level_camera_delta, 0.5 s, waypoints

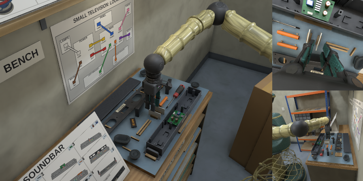R 72 797 891, 0 100 0, -53 0 -85, 29. Base. Camera 897, 0 62 78, 100 1 0

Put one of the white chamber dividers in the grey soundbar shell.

R513528493500500500487 B500500500
